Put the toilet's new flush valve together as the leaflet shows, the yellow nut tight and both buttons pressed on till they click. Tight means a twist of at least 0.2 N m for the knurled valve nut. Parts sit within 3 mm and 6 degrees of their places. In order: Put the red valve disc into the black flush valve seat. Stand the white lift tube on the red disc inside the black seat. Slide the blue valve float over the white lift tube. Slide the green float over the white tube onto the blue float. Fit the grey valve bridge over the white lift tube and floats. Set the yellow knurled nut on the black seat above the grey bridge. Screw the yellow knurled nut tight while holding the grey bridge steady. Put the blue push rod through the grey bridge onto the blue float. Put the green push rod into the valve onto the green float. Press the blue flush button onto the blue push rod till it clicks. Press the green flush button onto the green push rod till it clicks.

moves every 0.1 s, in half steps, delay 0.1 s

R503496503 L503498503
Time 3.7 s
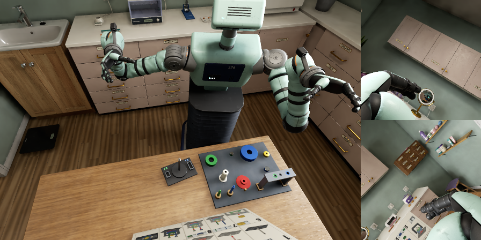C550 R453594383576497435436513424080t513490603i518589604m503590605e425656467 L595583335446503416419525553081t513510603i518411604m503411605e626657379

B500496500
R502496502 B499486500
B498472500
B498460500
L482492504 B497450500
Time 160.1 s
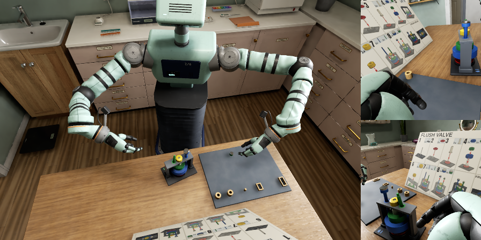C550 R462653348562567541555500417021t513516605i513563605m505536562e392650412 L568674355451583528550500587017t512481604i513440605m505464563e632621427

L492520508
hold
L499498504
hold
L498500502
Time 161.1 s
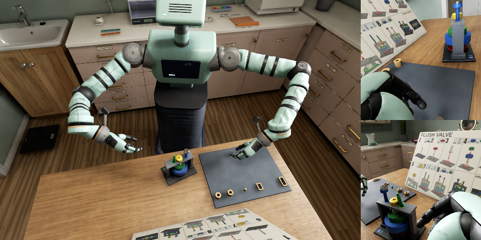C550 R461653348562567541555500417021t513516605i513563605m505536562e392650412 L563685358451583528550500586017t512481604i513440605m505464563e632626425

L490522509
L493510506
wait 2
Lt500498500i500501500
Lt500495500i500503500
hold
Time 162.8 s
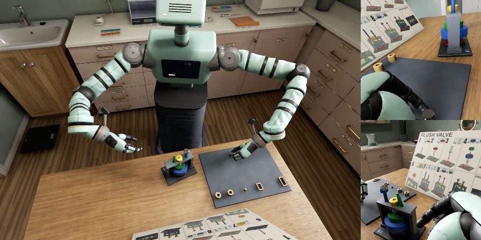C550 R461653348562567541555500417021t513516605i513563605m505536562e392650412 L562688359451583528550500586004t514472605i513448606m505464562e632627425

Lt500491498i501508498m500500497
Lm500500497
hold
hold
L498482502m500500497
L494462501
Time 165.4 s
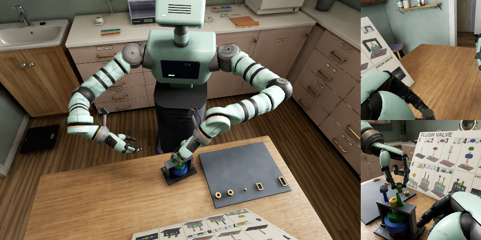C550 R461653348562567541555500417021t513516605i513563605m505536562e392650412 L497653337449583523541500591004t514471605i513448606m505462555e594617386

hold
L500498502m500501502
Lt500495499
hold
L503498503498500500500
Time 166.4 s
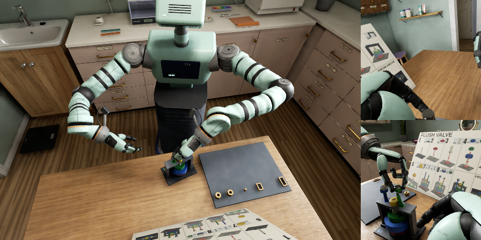C550 R461653348562567541555500417021t513516605i513563605m505536562e392650412 L498654338446582516541509591004t514472605i513448605m506463557e597619387

L502500510489500505500
L502498508493500504500
L501496506495500503500
hold
hold
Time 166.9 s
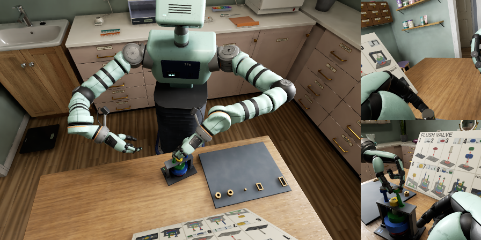C550 R461653348562567541555500417021t513516605i513563605m505536562e392650412 L498654339443582510540518590004t514472605i513448605m506463557e600621389

L500504502e496498499
L500510502
L500508502502500500500
L500506502504500499500
L500502500503500497500
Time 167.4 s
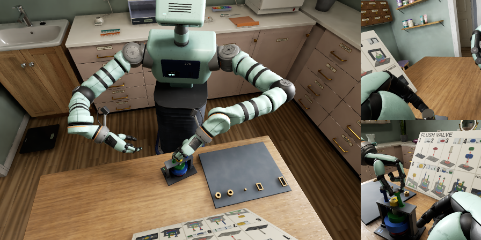C550 R461653348562567541555500417021t513516605i513563605m505536562e392650412 L498656339443581511540516590004t514472605i513448605m506463557e599621389

L500498498505500497500
L498496500507500496500
L498496500505500497500
L500496498505500497500
L500496500508500498500
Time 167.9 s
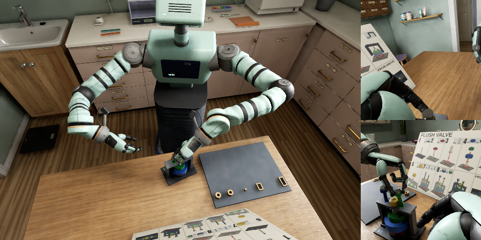C550 R461653348562567541555500417021t513516605i513563605m505536562e392649412 L498657338446583516541509591004t514472605i513448605m506463557e597620388

L500498500508500498500
L500498498505500497500
L498496500505500497500
L498496500505500497500
hold
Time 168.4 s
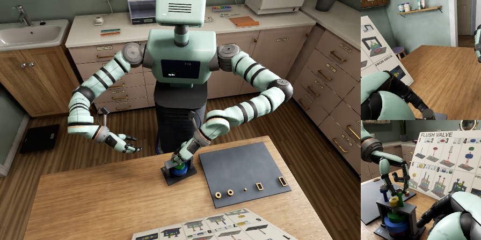C550 R461653348562567541555500417021t513516605i513563605m505536562e392649412 L497657338448583521541503591004t514472605i513448605m506463557e595619387

hold
hold
Lt501491497i501509498
Lt501489497m500499498
Li501510497m500500498
Lm500500498
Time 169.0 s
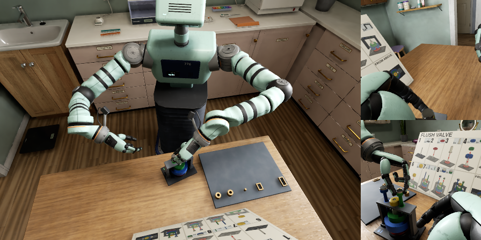C550 R461653348562567541555500417021t513516605i513563605m505536562e392649412 L497657338448583521541502591003t514471605i513448606m506463555e595619387

L502500502m500499498
L502502502
L502504502
L500506502
L500506502t500488496i502512496
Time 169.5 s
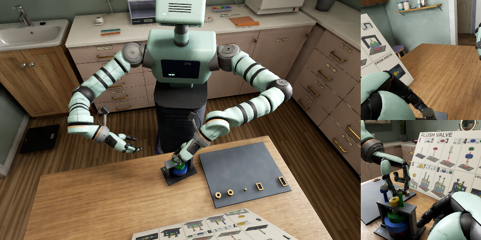C550 R461653349562567541555500417021t513516605i513563605m505536562e392649412 L497658338448583521541502591004t515471605i513448605m506462553e595619387

L500506502t499486495i502513495
L500506502t499484494i502515495
Lt499482493i503517493m500500499
Lt499480492i503519492
Li504520492
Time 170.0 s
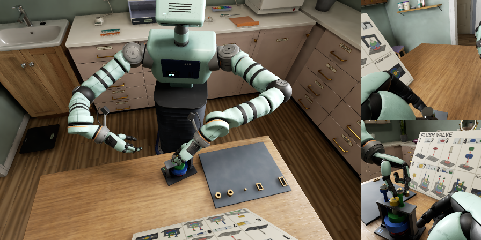C550 R461653348562567541555500417021t513516605i513563605m505536562e392650412 L498658337448583521541503591003t516470605i513449605m506462553e595620387

L501500504
L501496504
L500494502
L500492502
L501490504t501483494i501518493
Lt501489497i500512496
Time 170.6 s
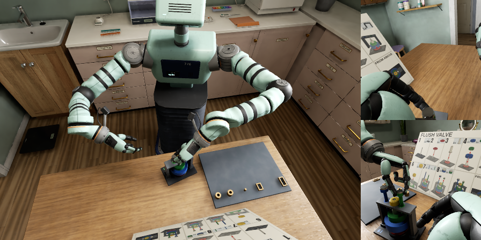C550 R461653348562567541555500417021t513516605i513563605m505536562e392650412 L498657337448583521541502591003t514470605i515448605m506462552e595619387

L500494502t502491498i500510497
hold
L500498502t501490497
L501502504
hold
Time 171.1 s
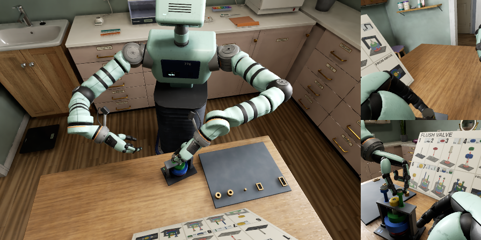C550 R461653348562567541555500417021t513516605i513563605m505536562e392649412 L498657337448583521541502591004t514471605i513448605m506462552e595619387

hold
hold
Lt500495499i501505499
Lt500500501i500501500
Lt500501500i500499500
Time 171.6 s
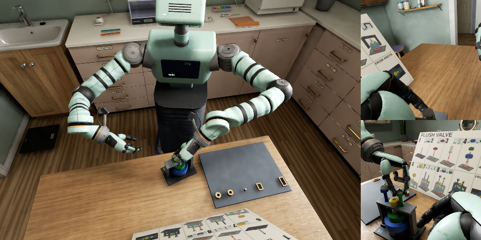C550 R461653348562567541555500417021t513516605i513563605m505536562e392649412 L498657338448583521541502591004t514471605i513447606m506462552e595619387

Lt500501500i500499500
Lt500502499i500498500
Lt500503499i500497499
Lt500509499i500493499m500501504
Lt499507500i500495500m500501505
Lt499505500i500498501m500500505
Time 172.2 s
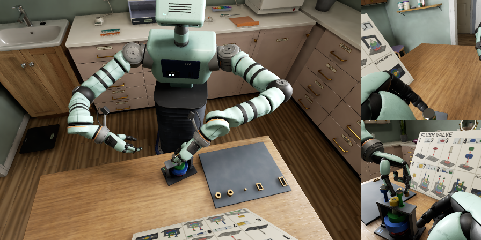C550 R461653348562567541555500417021t513516605i513563605m505536562e392649412 L498657338448583521541502591010t514476605i513443605m506462553e595619387

Lm500500505
L504488501i500501500m500500505
L512472497m500500502
L518460496t499503500i500497500m500500502
L518456496t499509500i500491500
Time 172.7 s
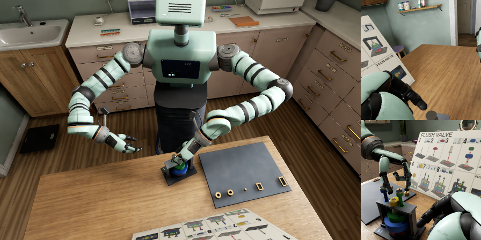C550 R461653348562567541555500417021t513516605i513563605m505536562e392649412 L499654337448583521541502591016t513481605i513441606m506463561e596617387

L520446496t500511500i500489500
L521432495t500509500
L521424495
L521424493
L518436496m500500501
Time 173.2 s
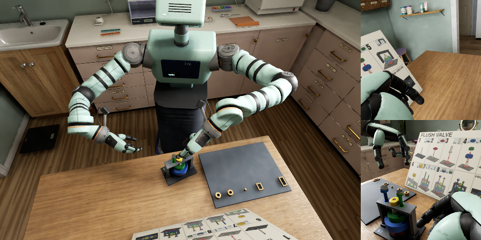C550 R461653348562567541555500417021t513516605i513563605m505536562e392649412 L505637335448583521541502591033t513492605i513430606m506463562e598610390

L510458500
L506476501
hold
L500496502
hold
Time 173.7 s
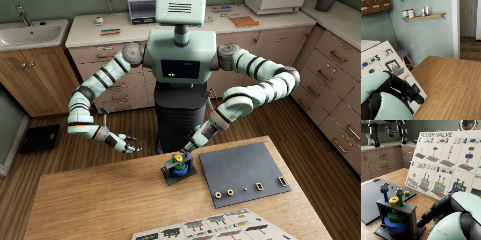C550 R461653348562567541555500417021t513516605i513563605m505536562e392650412 L507629334448583521541502591033t513492605i513430606m506463563e598608390

hold
hold
hold
hold
hold
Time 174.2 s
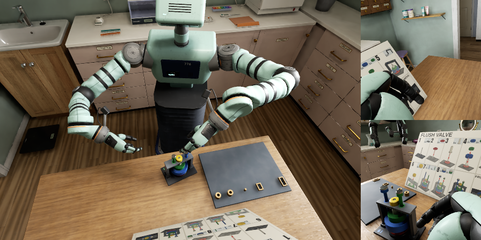C550 R461653348562567541555500417021t513516605i513563605m505536562e392649412 L507629334448583521541502591033t513492605i513430606m506463563e598608390

hold
hold
hold
hold
hold
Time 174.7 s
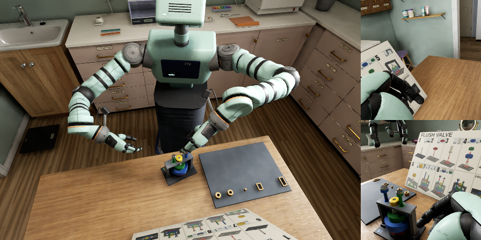C550 R461653348562567541555500417021t513516605i513563605m505536562e392649412 L507629334448583521541502591033t513492605i513430606m506463563e598608390

done
